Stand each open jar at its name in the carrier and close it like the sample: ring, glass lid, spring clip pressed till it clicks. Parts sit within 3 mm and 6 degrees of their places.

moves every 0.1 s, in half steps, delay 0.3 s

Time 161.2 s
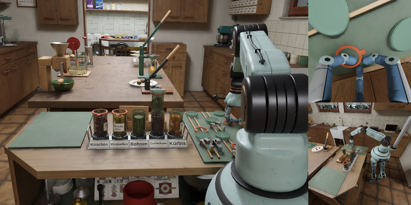C518 R596620537500600500570500571016t500483632i514508632m486508632e576518461

Rt500505500i496498500m504498500
Rt500504500i496498500m504498500
Rt500504500i496498500m504497500
Rt500500499i499499499m501499499
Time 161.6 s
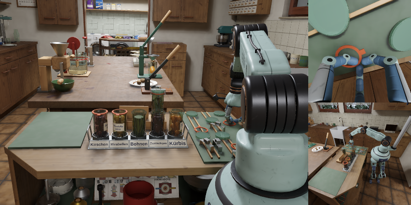C518 R596620537500600500570500571009t500488632i511506632m489506632e576518461

Rt500502498i496498497m503497497
Rt500504496i494496494m506496494
R500502500t500504497
hold
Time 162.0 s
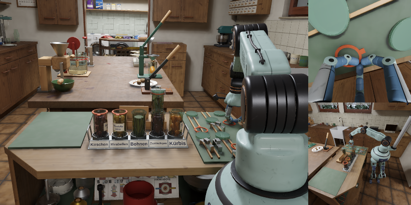C518 R596620537500600500570500571006t500489633i510506633m491506633e576518461

Rt500504498i495496496
hold
hold
R500492500
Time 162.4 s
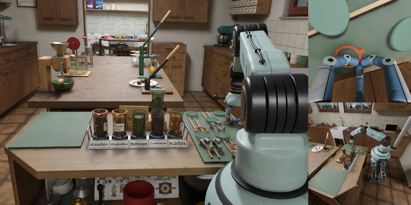C518 R596620537500600500570500571005t500489632i509506632m491506632e576518461

R498482499500498500500
R493464496500494500500
R482450485499484502500
R452440467499462504500
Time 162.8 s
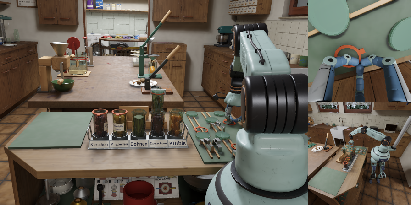C518 R596619537500600500570500571005t500489632i509506632m491506632e576518461

R426438452497442503500
R410440442497432503500
R409444439496430505500
R407444437496426507500i496495496m505495496
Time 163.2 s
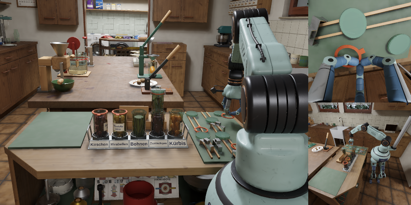C518 R589608532499600500554501584005t500489632i509506632m491506632e573507458

R405446438497426508500
R400448439499424508500
R401454443499424508500
R396458446499422508500
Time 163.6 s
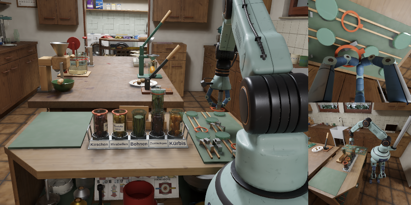C518 R569595519496600497504503600005t500489632i509506632m491506632e561489449

R395464450499422508500
R390468452501420511500
R386472455502420511500
R383478458502420511500
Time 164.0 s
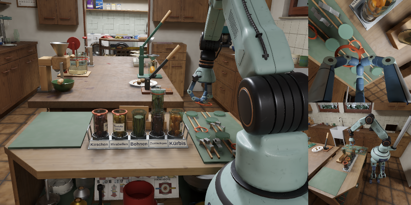C518 R547586507493600495449501586005t500489632i509506632m491506632e550477438

R384482461502420511500
R383488467504420514500
R379492470506420515500
R379496472508420515500
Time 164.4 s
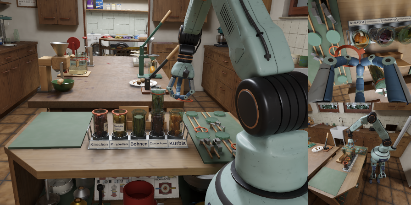C518 R523580497489599491410494543005t500489632i509506632m491506632e540472430

R382498473508422515500
R384500474508424515500
R392500476508430515500
R419500483506448513500
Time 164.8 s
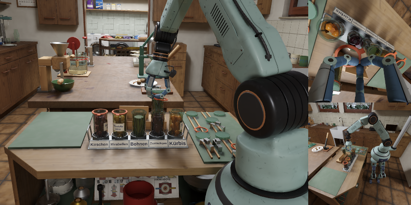C518 R497579490486598488403484484005t500489632i509506632m491506632e530473426

R451500490504468508500i497495497m504494496
R478500497503484505500
hold
R500500500
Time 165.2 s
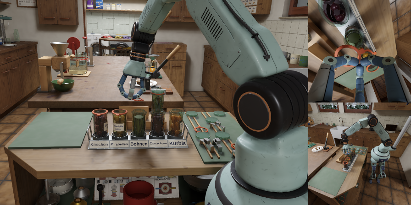C518 R477579486483597486422478442005t500489632i509506632m491506632e521476425

hold
hold
hold
hold
R514508490499500502500
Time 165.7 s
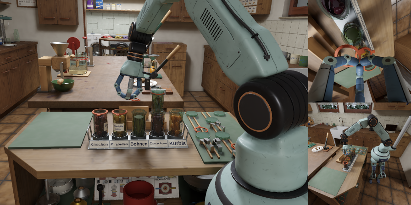C518 R475579485482597486425477439005t500489632i509505632m491506632e520477425

R526516479496500505500
R534522474495498509500
R535528472495498509500
R523528481
R507522492
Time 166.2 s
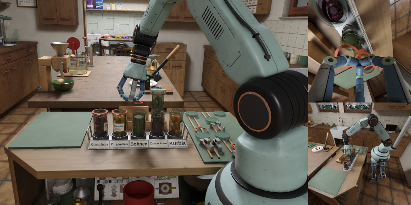C518 R478581482479596484425474439005t500489632i509505632m491506632e521476424

R497512497
R497504497
R497502497501500498500t500505497i498495497m503494496
R497504497504500495500
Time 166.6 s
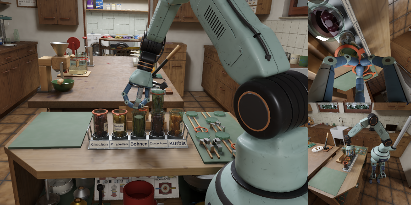C518 R482586479476595482427470439005t500489632i509505632m491506632e523475424

R495506496508500490500
R495508496511500487500
R497508497513500487500
R497506497510500489500t500504498i499496498m502496497
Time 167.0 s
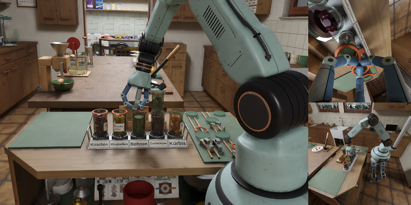C518 R482587478479596484426473438005t500489632i509505632m491506632e522475424

R498504499t500501499i500499499m501499499
Rt500499500i501501500m499501500
Rt500497500i503502500m497502500
Rt500495500i504502500m496502500
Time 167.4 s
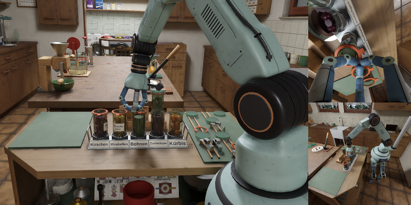C518 R481588478487599491424485437005t500489632i509505632m491506632e519474421

Rt500497500i504502500m496502500
hold
hold
hold
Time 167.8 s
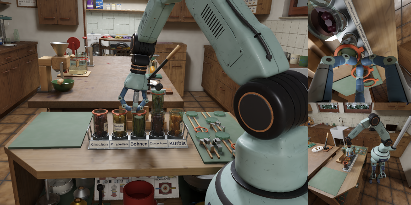C518 R481589478488599491424485437012t500485632i512507632m489507632e519474421

hold
R509490503501512498500
R523480508499528496500t500499500m499500500
R549480519494558494500
R571488528491584490500
R584494533491600489500
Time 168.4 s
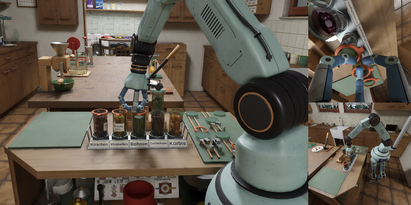C518 R482588478488599492422485439015t500484632i514508632m487508632e519474420

R588498534493604489500
R590500535493608489500
R588500534493608489500
R590502535495610490500
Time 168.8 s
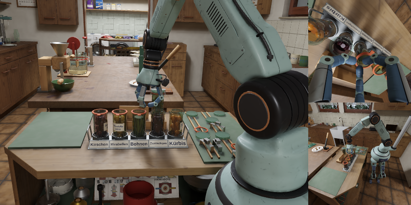C518 R493585483490599493402488481016t500483632i514508632m486508632e525471421

R590504535496608492500
R590504535496608492500
R590506535496608492500
R588510534498608493500
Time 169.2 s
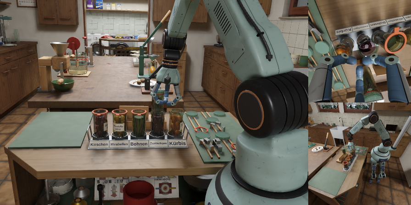C518 R515585491493600495425498566016t500483632i514508632m486508632e533471425

R590514535498610493500
R590520535500608494500
R588530534500606494500
R582548532502600494500
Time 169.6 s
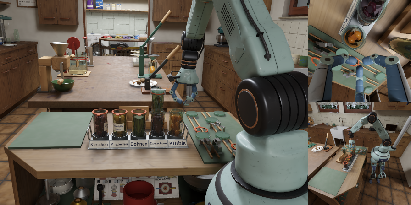C518 R534586498495600498496502600016t500483632i514508632m486508632e541472430

R571560528504588495500
R545558517503556497500
R520546509501526498500
R503524503
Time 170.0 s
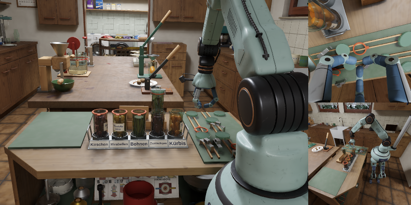C518 R553593506499600499569501573016t500483632i514508632m486508632e550477438

hold
R499500497502500501500
hold
R500500500
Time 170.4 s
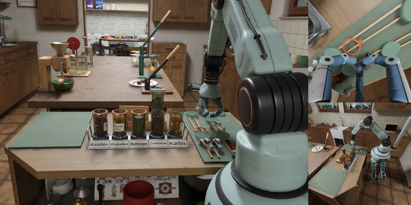C518 R559603508500600500586500552016t500483632i514508632m486508632e552483443

hold
hold
hold
R500516500
R500534500
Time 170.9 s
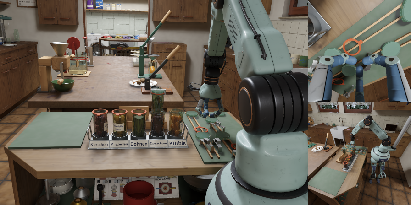C518 R559603508500600501586500552016t500483632i514508632m486508632e552482443

R500554500498500499500
R499564502
R500554500
R500534500
